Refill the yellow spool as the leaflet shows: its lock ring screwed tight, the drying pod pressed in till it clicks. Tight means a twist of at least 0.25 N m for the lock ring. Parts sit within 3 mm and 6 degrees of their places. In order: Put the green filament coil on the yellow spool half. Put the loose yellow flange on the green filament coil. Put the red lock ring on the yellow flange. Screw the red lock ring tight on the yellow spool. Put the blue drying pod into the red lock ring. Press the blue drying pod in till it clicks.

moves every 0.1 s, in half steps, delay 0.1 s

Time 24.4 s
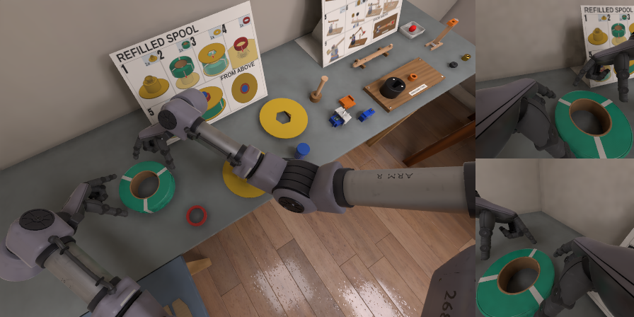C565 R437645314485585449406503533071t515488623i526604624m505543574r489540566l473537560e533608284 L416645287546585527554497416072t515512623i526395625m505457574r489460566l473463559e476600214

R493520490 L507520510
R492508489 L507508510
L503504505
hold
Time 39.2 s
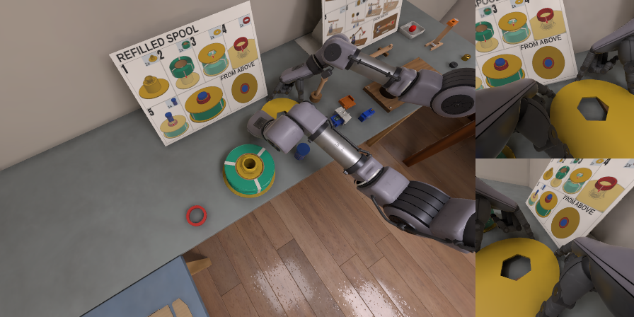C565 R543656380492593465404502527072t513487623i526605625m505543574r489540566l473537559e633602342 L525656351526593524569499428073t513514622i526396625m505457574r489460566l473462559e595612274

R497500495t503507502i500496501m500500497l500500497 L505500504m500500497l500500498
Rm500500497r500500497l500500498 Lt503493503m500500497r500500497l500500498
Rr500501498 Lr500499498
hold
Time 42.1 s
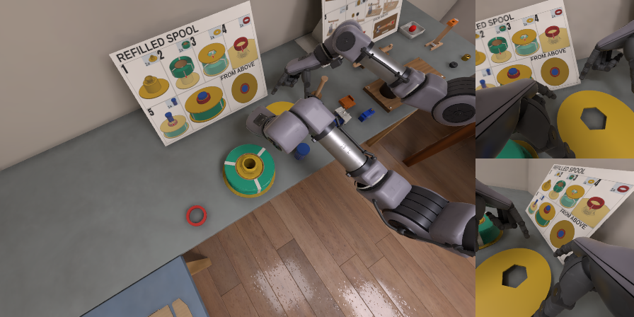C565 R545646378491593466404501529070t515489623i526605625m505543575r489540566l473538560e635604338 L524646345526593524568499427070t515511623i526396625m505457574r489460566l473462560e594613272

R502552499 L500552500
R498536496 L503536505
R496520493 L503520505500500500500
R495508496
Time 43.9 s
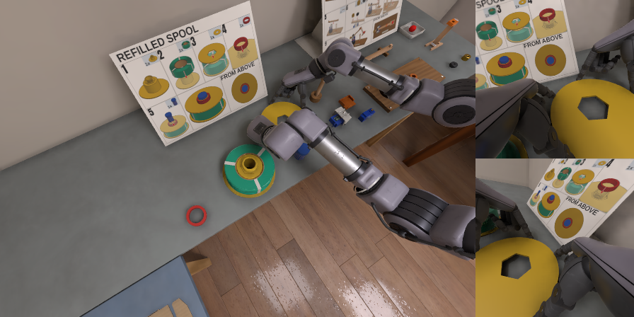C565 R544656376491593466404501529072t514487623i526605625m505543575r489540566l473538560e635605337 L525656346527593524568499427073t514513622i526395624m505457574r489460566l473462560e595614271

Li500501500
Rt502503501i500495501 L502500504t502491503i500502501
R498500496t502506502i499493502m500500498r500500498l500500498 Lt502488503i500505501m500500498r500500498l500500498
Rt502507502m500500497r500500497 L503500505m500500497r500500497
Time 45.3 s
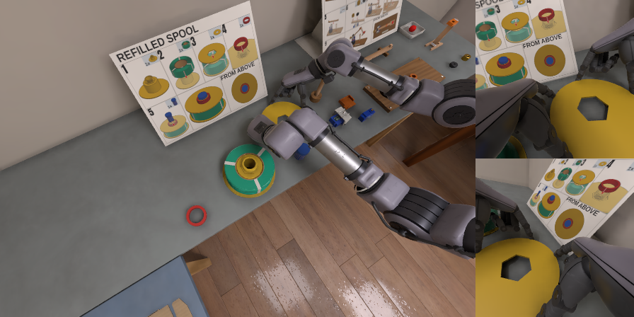C565 R544656376491594466404501529072t512486622i526603625m505543569r488541561l473538556e635605337 L526656346527594523568499427070t512511623i526396625m505457569r488459561l473461555e595614272

R497468495t504507502i499496501m500501499r500500499l500501499 L503468505
R497458495 L503458505
R497448495 L503446505
R495440498 L500440509
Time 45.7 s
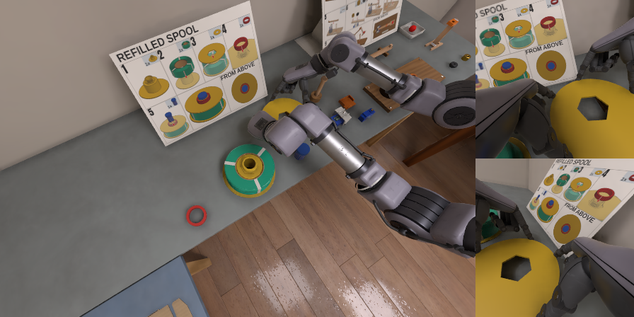C565 R544650376491594466404501529072t513486622i526603625m505544568r488541560l473538555e635605336 L526650346526594524568499427070t512511623i526396625m505457568r488459561l473461555e596613272

R490440507498504501500 L493440520499504498500
R486448517498506501500 L484446534499508498500
R485468519498508501500 L483466536502508499500
R484484518500506500500 L485484531502506499500
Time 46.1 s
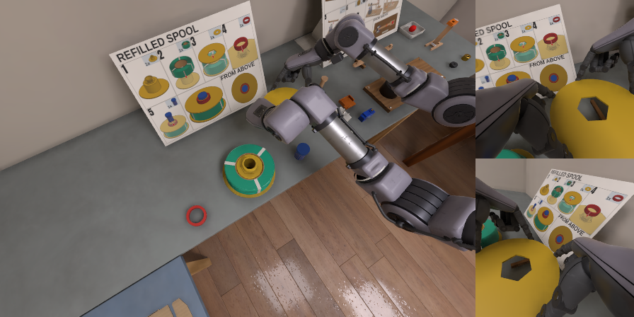C565 R543638378489594466405501532072t512486622i526603625m505544568r488541560l473539555e633603337 L524638349527594522566499425070t512511623i526396625m505457568r488459561l473461555e592609276

R492496507 L493498517
L499500512502502499500
hold
R497502495 L505500504
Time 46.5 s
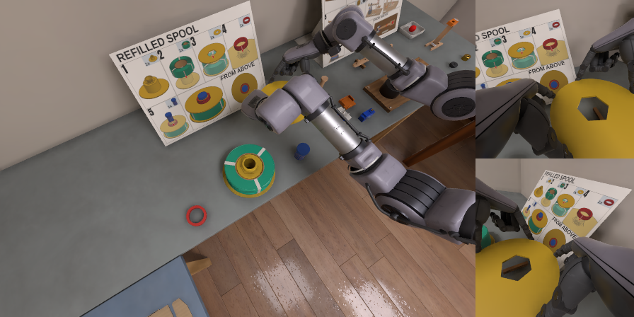C565 R541636381489594467406501535072t513486622i526603625m505544568r488541560l473539555e631601339 L521636353528593522564499423070t512511623i526396625m505457568r488459561l473461555e588605278

R497502495498500501500
hold
hold
B499505498
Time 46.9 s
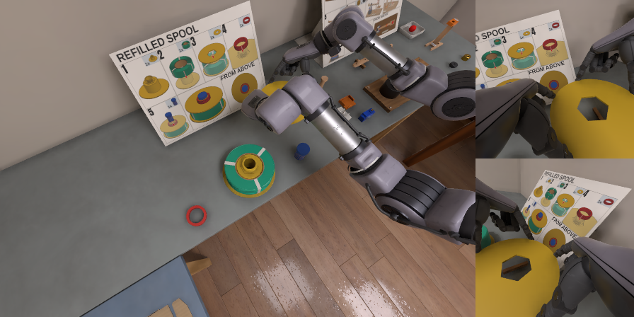C565 R541636381488594467406501535072t513486622i526603625m505544568r488541560l473539555e632601339 L521636353528593522564499423070t512511623i526396625m505457568r488459561l473461555e588606278

B498512494
B496522490
B494531487
B492539483
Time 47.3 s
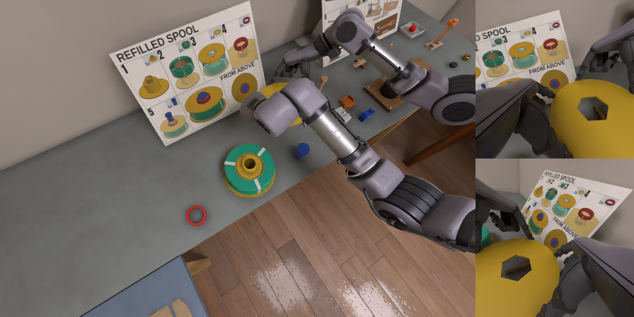C565 R540636378488594467407501537072t513486622i526603625m505544568r488541560l473539555e630601336 L520636351529593522562499422070t512511623i526396625m505457568r488459561l473461555e586606275

B491546480
B491553476
B490558474
B489563472
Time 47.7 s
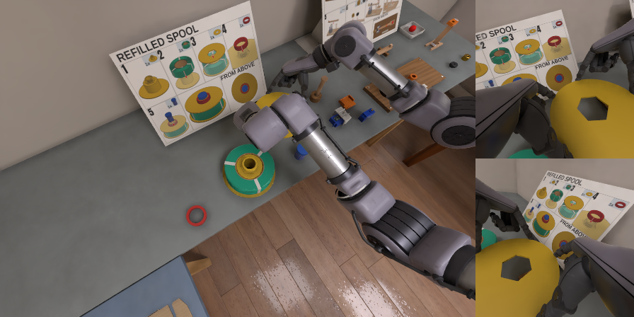C565 R538636367486593468410501543072t513486622i526603625m505544568r488541560l473539555e625601320 L516636341530593520557499418070t512511623i526396625m505457568r488459561l473461555e577606263

B488566471
B488569469
B488569469
B489569469
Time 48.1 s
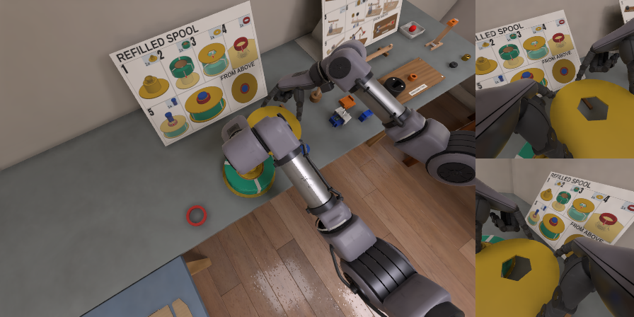C565 R533636353483594469414501550072t513486622i526603625m505544568r488541560l473539555e616601299 L509636328531593517549499413070t512511623i526396625m505457568r488459561l473461555e563606246

B489566471
B489564472
B489561473
B490555475
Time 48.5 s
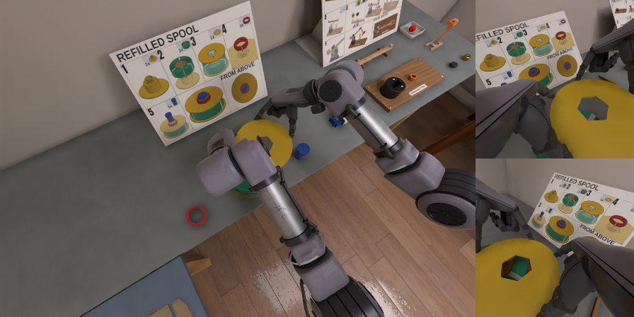C565 R526636339480593471418501558072t513486622i526603625m505544568r488541560l473539555e605601277 L500636317533593514541499409070t512511623i526396625m505457568r488459561l473461555e547606229

B491550478
B492543481
B494535484
B495525488
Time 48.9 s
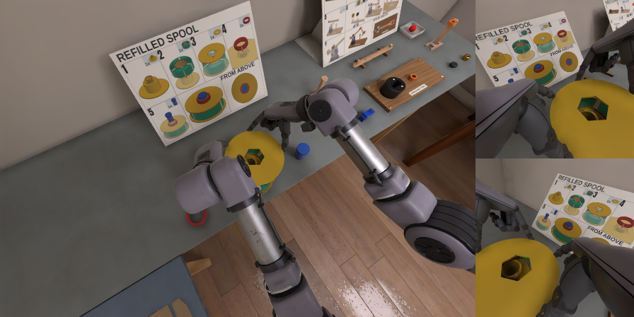C565 R521636329478593472422501563072t513486622i526603625m505544568r488541560l473539555e595601262 L493636309534593512536499407070t512511623i526396625m505457568r488459561l473461555e534606218

B497517492
B498509496
hold
hold
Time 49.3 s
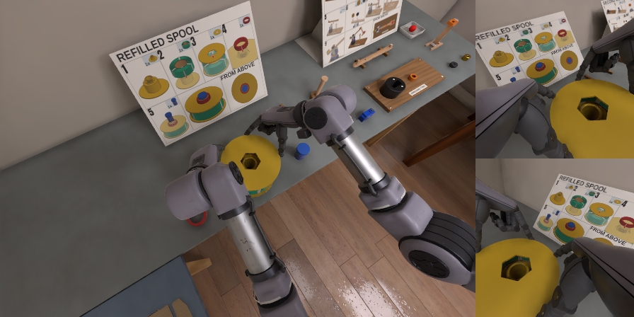C565 R519636326478593472424501565072t513486622i526603625m505544568r488541560l473539555e591601256 L491636307534593511534499406070t512511623i526396625m505457568r488459561l473461555e529606214

hold
hold
L504500503
R494506497 L505506504
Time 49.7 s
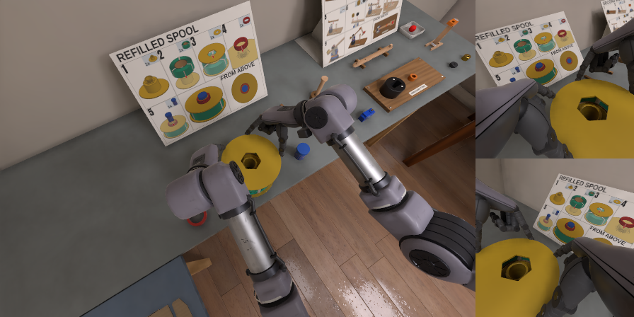C565 R520636326478594472424501564072t513486622i526603625m505544568r488541560l473539555e591601256 L492636307534593511534499406070t512511623i526396625m505457568r488459561l473461555e529606214

R495516498 L503514505
R494522497 L503522505
R494526497 L504526503
R495526496 L504524503
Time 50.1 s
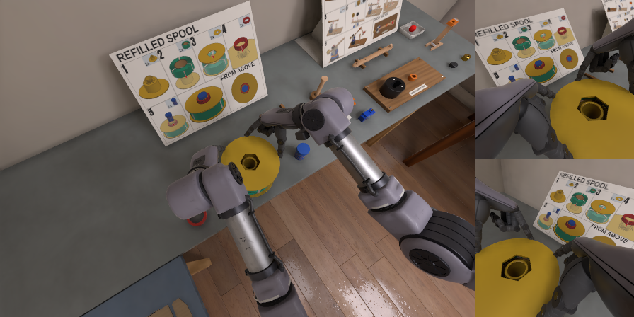C565 R519639327478594473424501564072t513486622i526603625m505544568r488541560l473539555e591601257 L491640307534593511534499406070t512511623i526396625m505457568r488459561l473461555e528606214

R495524496 L505522504
R496516497 L505514504500500500500
hold
hold
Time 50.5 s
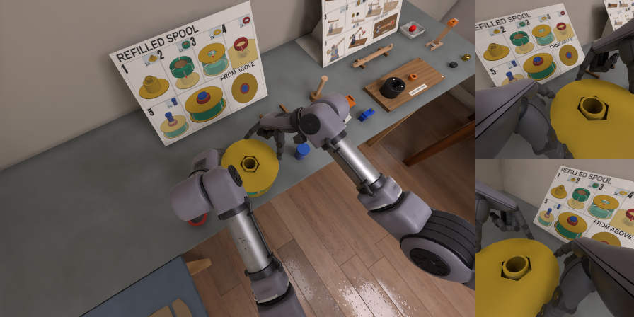C565 R519644327478593472424501564072t513486622i526603625m505544568r488541560l473539555e591601257 L491644307534594511533499406070t513511623i526396625m505457568r488459561l473461555e528606213

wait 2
R495500496
R494502494 L504502503
R494504494 L504504503
R494506494 L505504502
R497504495 L505502502
R498504496 L506502503
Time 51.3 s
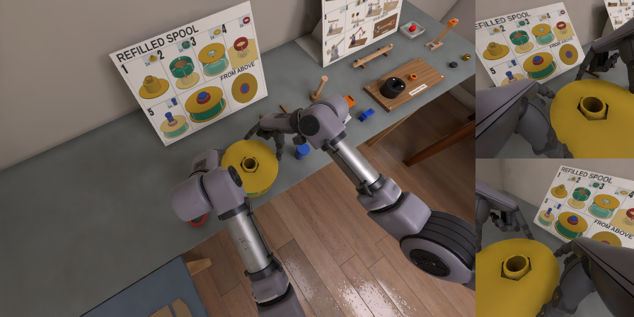C565 R519644327478594473424501564072t513486622i526603625m505544568r488541560l473539555e591601257 L491644307534594511533499406070t513511623i526396625m505457568r488459561l473461555e528606213

R496502497
R495502498 L505502504
R494504497 L503504505
L504504503
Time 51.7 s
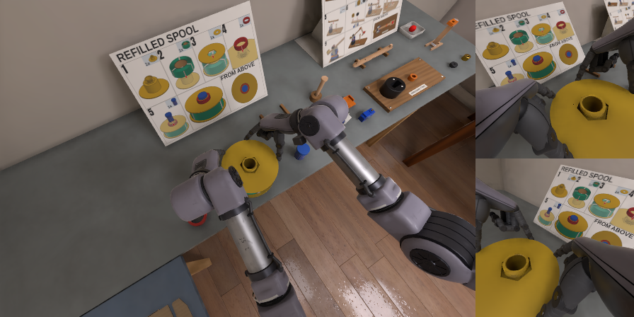C565 R519645327478594472424501564072t513486622i526603625m505544568r488541560l473539555e591601257 L491645307534594511534499406070t513511623i526396625m505457568r488459561l473461555e528606213

R494504494
L505506502
R497504495
R497504495
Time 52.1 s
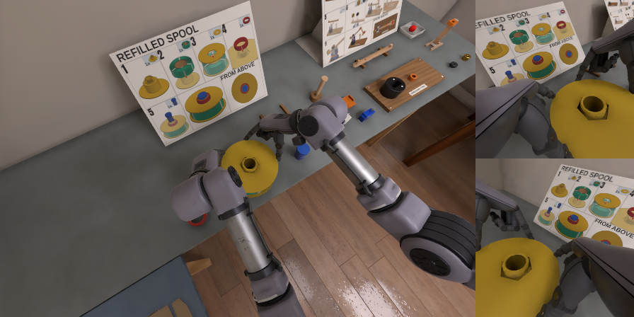C565 R519645327478594472423501564072t513486622i526603625m505544568r488541560l473539555e591601257 L491645307534594511533499406070t513511623i526396625m505457568r488459561l473461555e528606213

hold
hold
R506500503t503504502i499498501 L494500494t503494502i499503501
R516498509t501501500i500499500 L484498488t501499500i500501500
R518482513t499499500i500501500 L482482487t499502500i500499500
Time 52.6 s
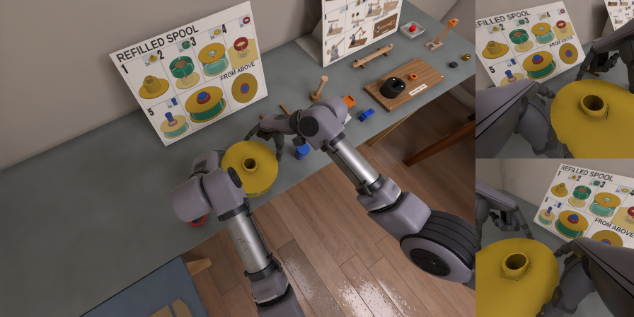C565 R519645327478593472423501564071t514487622i526603625m505544568r488541560l473539555e592601257 L490646307534593511533499406068t514510623i526396625m505457568r488459561l473461555e528607212

R513462507t498497499m500500501r500500501l500500501 L485462490500496500500t498505499m500500501r500500501l500500501
R502442495495496503500t500498499i501505498m500500503r500499502l500499502 L483448489499486503500t500505499m500500503r500501503l500501503
R493434474486492508500t501499500m500499504r500499504l500499503 L474446482498470505500m500500504r500501504l500501503
R483448448474486514500t502500500m500499504r500499504l500499503 L465474473495452507500t502500500m500500504l500501503
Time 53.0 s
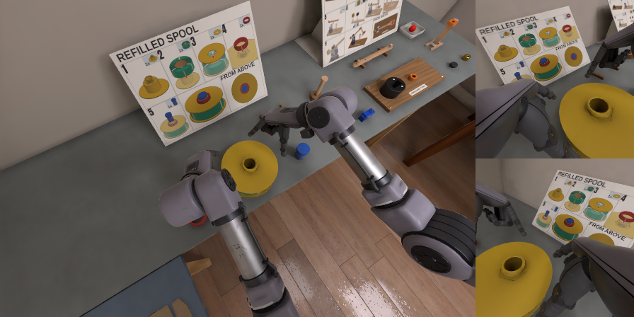C565 R522638328477593471423501564072t513486622i526603625m505544569r489541561l473538556e593601258 L487638304533594513538499407071t513513623i526397625m505457570r489459562l473462556e527607211

R474468423463480520500t501501501 L454502466491436509500r500500502l500500502
R473482412459478520500t501502501m500500502r500500502l500500502 L454518461490428510500
R472482415459480517500 L457518462490426510500m500500501r500500501l500500501
R476486435466484514500 L464520463487426509500
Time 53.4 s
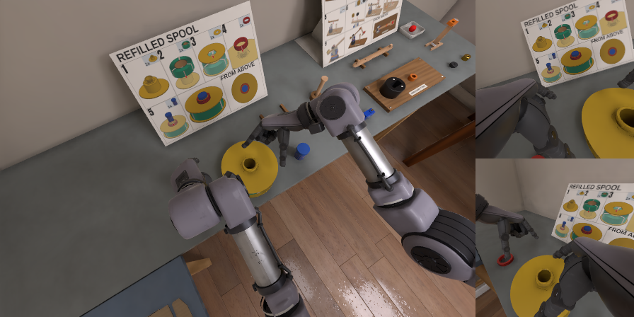C565 R517629312471580447415504553071t515486623i525601626m505543573r489540565l473537559e593602257 L477636297520596519573499432071t515513623i526397625m505457573r489460565l473462559e533610209

R483492457475488509500 L471520463486426508500
R493496479487494505500i500504499 L479520466486428508500
L485518465485428506500
L492518464483426502500
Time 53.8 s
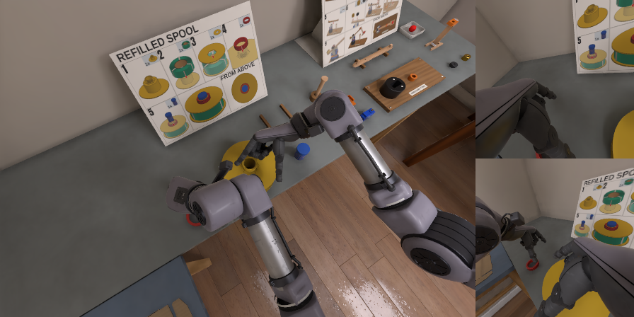C565 R513627302472567432411507544070t515487623i526602626m505543574r489540566l473538560e593602257 L470640289505598517598499480071t515513623i526397625m505457574r489460566l473462559e538610211

R498500501 L497518465484426500500
L504518466483426498500
L509518466485430497500
L508512473489446497500
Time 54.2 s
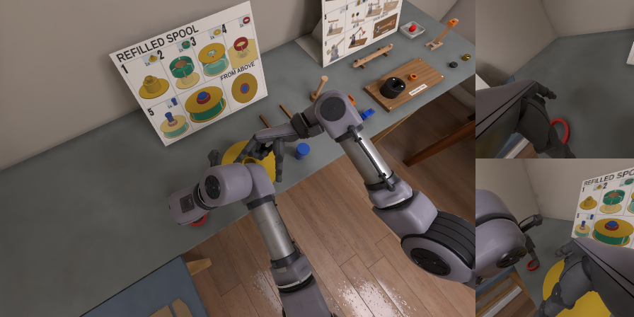C565 R513627301471567431411507544071t515488623i526604625m505543574r489540566l473538560e593602257 L469644281498600507594499534071t515513623i526397625m505457574r489460566l473462559e536604217

L506510478491462496500
L505506488494480497500
hold
L500500500
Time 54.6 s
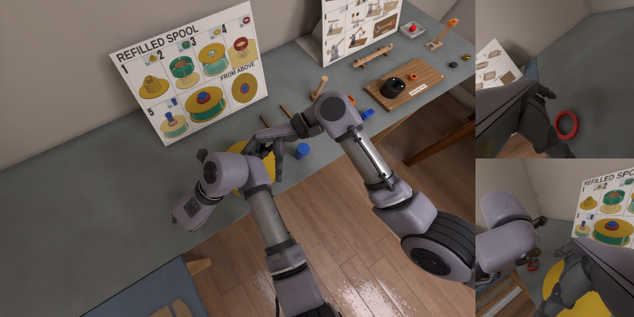C565 R513627301471567431411507544071t515488623i526604625m505543574r489540566l473538560e593602257 L471646276499600500580500560071t515513623i526397625m505457574r489460566l473462559e533599221

L498500501500500500500
hold
L500500500
Lm500500504
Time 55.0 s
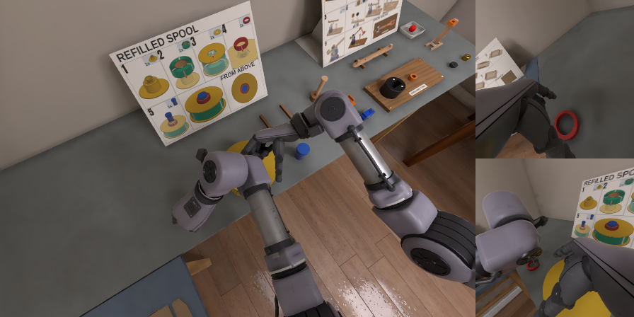C565 R513627301471567431411507544071t515488623i526604625m505543574r489540566l473538560e593602257 L471646277499600500580501560071t515513623i526397625m505457574r489460566l473462559e532599221

Li500498499m500495522
Lm500471544
Li500497499m500448544
Lm500445526
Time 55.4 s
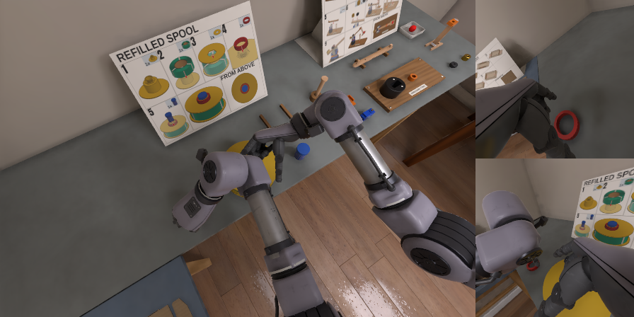C565 R513627301471567431411507544071t515488623i526604625m505543574r489540566l473538560e593602257 L471646276499600500580501560077t515513623i525399626m505442610r489460566l473462559e532599221

Lm500466506
Lm500484500
hold
Lt500497501i500501500m500501500
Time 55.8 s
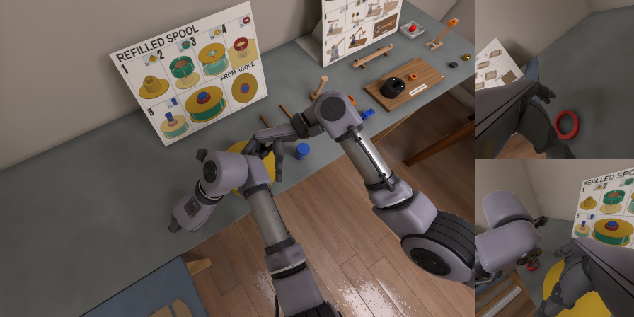C565 R513627301471567431411507544071t515488623i526604625m505543574r489540566l473538560e593602257 L471646276499600500580501560096t515513623i526395624m505396625r489460566l473462559e532599221

L497508499t500490502i500504501m500507500
L494522497501500497500t500487502i499507501m500510500
L492534498t500487501i499506500m500510500
L495538498t500496500i500505499m500505500
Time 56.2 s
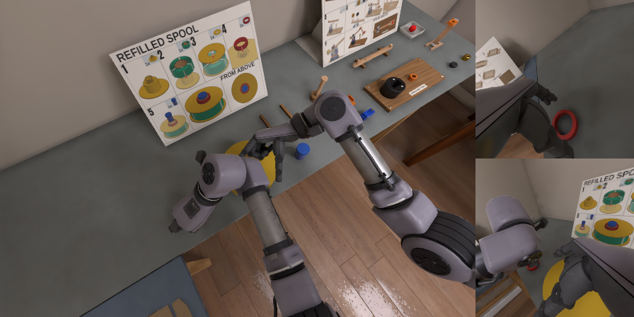C565 R513627301471567431411507544071t515488623i526604625m505543574r489540566l473538560e593602257 L470650276500600500580500560083t515502625i525404627m505403625r489460566l473462559e532599221

L498532501t500498499m500505500
L502522499i500499499m500501500
L502512499t500493500i500497500m500504500l500500499
Lt500498500i500500499m500502500l500500501
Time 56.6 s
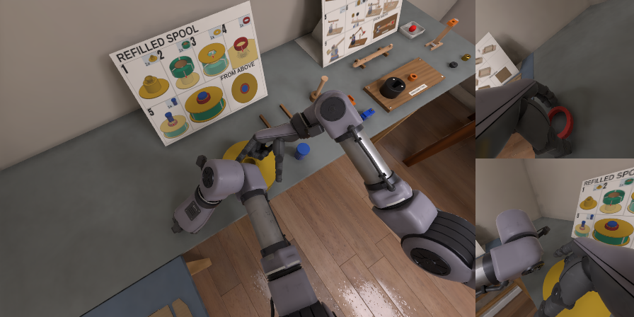C565 R513627301471567431411507544071t515488623i526604625m505543574r489540566l473538560e593602257 L470656276500600500580499560075t515498624i525407626m505408625r489460566l473462559e530599221

Li500503499l500500501
Lt500499500m500502500
Lt500496500i500505500m500505500
Lt500495500i499507500m500505500l500500499
Lt500495500i499507500m500505500
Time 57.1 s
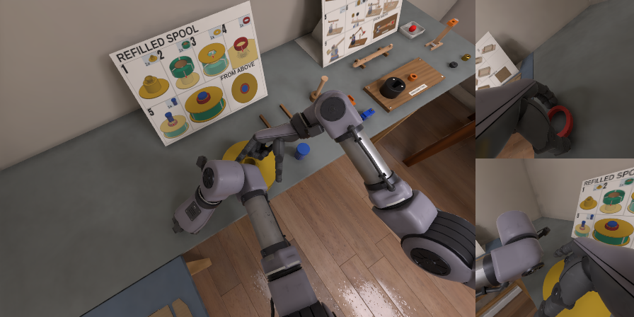C565 R513627301471567431410507544071t515488623i526604625m505543574r489540566l473538560e593602257 L470656276500600500580499560066t515493624i524411625m505413625r489460566l473462560e530599221

Lt500495500i499506500m500505500
Lt500495500i499506500m500505500
Lt500496500i499506500m500505500
Lt500501500i500505500m500500499
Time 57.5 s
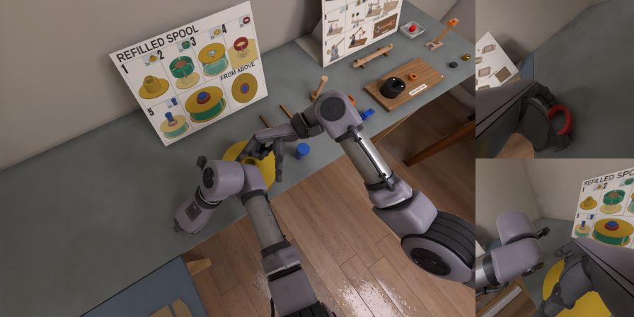C565 R513627301471567431411507544071t515488623i526604625m505543574r489540566l473538560e593602257 L470656276500600500580499560055t515488624i524419625m505418625r489460566l473462559e530599221

Lt500496500i500501500m500501500
Lt501488499i500503500m500504499r500500498l500500498
Lt501481498i500506500m500508499r500500497
Li499508499m500509498l500500497
Lt501482498i499510499m500510498r500500497
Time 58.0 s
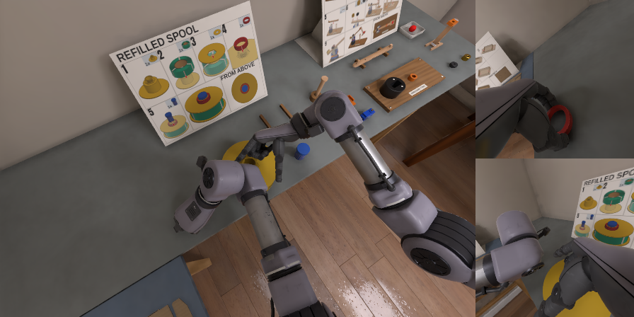C565 R513627301471567431411507544071t515488623i526604625m505543574r489540566l473538560e593602257 L470656276500600500580499560053t515487624i524420625m505419625r489460564l473462558e530599221

Lr500500497l500500498
Ll500500498
Lr500500497l500500498
hold
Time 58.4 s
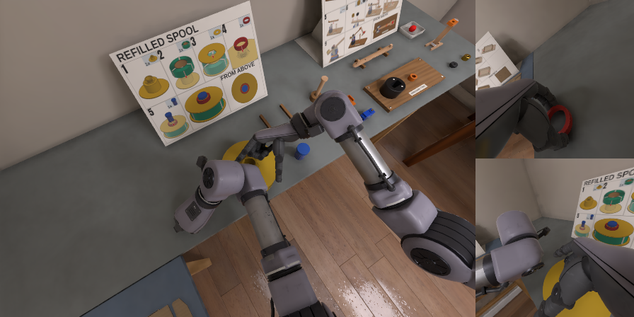C565 R513627301471567431411507544071t515488623i526604625m505543574r489540566l473538560e593602257 L470656276500600500580499560052t515487624i523421625m505419625r489460560l473462555e530599221

R498500496 L500496500r500499497l500499498
R489502483496494502500 L500484500
R475508466492490502500 L497468499500498500500
R458512448490484503500 L493448495498490501500r500499499l500499499
